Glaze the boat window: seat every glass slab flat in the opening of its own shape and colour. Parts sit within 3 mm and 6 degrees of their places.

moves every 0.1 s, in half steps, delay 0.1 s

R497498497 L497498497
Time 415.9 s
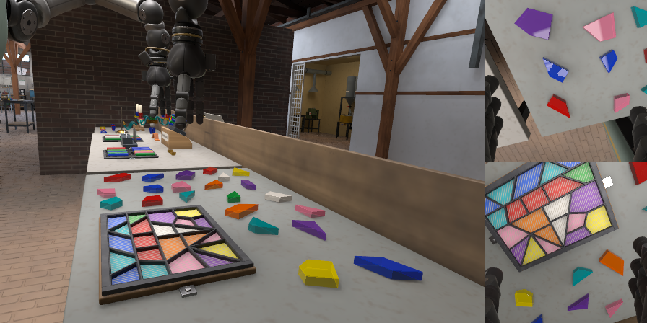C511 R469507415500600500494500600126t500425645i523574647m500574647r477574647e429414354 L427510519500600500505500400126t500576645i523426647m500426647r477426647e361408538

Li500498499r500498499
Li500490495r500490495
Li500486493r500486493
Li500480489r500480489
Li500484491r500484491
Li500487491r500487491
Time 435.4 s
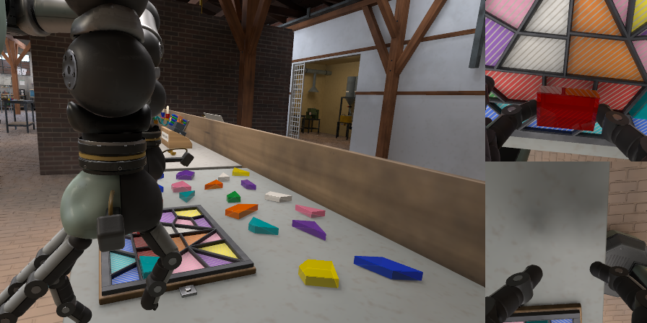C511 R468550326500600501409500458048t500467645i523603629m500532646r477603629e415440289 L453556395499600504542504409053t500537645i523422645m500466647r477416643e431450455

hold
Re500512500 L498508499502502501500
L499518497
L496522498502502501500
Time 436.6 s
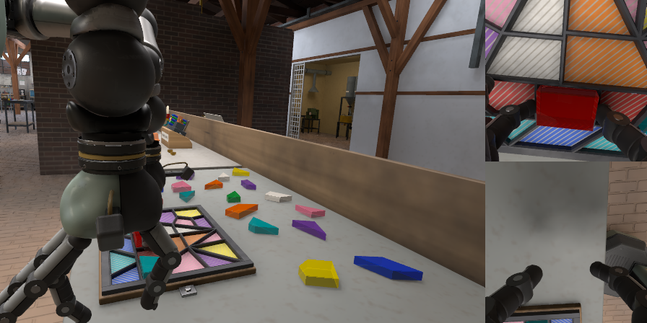C511 R468550326500600501409500458048t500467645i523603629m500532646r477603629e415441288 L453562395499600505541505409056t500538645i523422645m500464647r477417644e431455452

Lt500504500i500495498m500497500r500496498
L496502505t500507500i500489494m500493500r500492495
Lt500507500i500483490r500491494
Lt500506500i500484489m500496500r500488491
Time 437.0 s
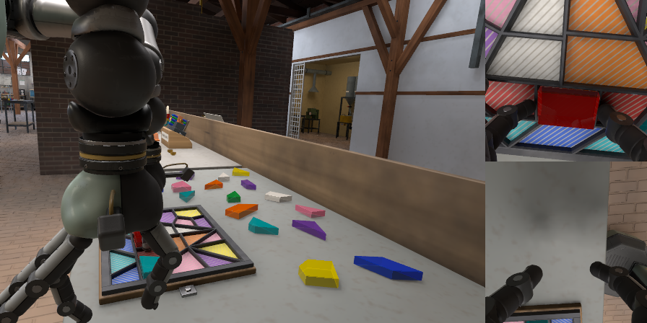C511 R468550326500600501409500458048t500467645i523603629m500532646r477603629e415441288 L453563395499600505541505409065t500542645i523416642m500460647r477412640e431456452

Li500488491m500499500r500491493
R498498504 L497488501t500500501i500491493r500495496
R501498507 L497476501i500493494m500501500r500493494
R508498521 L499464502t500499500
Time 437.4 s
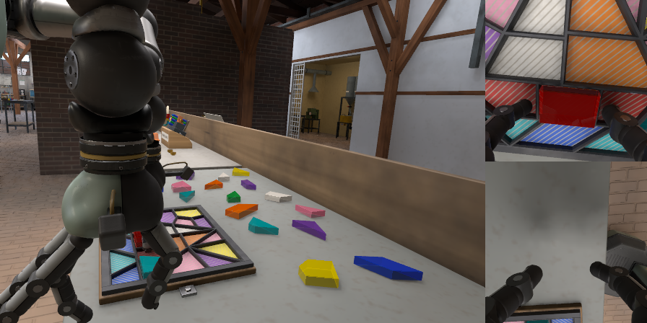C511 R469550326500600501409500458048t500467645i523603629m500532646r477603629e415441288 L453562395499600505541506409071t500546645i523400631m500458647r477404635e431455452

R515496535498498499500t500503500i500499501m500495500r500499501 L498456505t500496500i500500499m500507500r500495495
R520496550498496499500t500500501i500500499m500500501r500500499 L498460519498492499500t500498500i500499499m500502500r500496497
R521498562500496500500t500503500m500497500 L500472539499482497500m500502500
R521498568500496500500t500504499i500499500m500495499r500499500 L504480570499470497500t500498500m500498500e502482564
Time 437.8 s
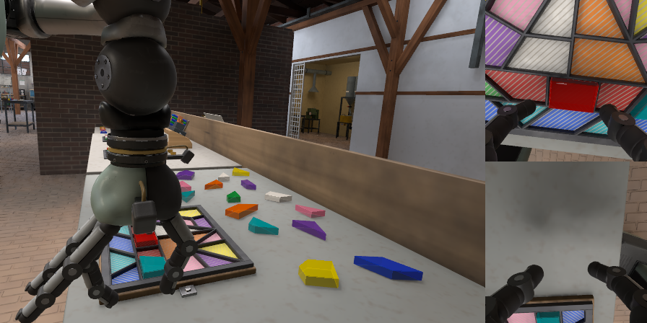C511 R473550334500600500410500456045t500468645i523601630m500530647r477601630e419441294 L453554397499600505545505411064t500543645i523398629m500461647r477400631e431450456

R520496570500496500500t500501500i500502498m500499500r500502498e536500557 L505484598500456500500m500499500e500474585
R515498570499496502500t500502500m500497500 L505490618498446499500e492484603
R515496570t500500501m500501501 L506494625498444499500
R513498569498496499500 L507498630498442499500
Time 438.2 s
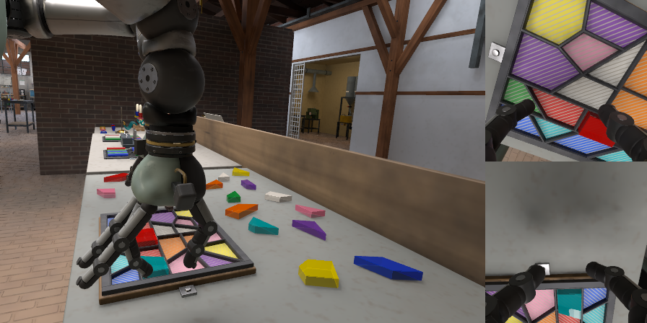C511 R477550350499600500411499454040t500470645i523599633m500527646r477599633e427441305 L455551419499600504573503431064t500542645i523397629m500461647r477397629e431446475

R512498568498496499500 L507498628500442500500
R510498568500496500500m500501500 L507500628500442500500
R512498568500496500500i500504496r500504496 L509498628500440500500
R511498570500496500500 L509498628498440499500e452502586
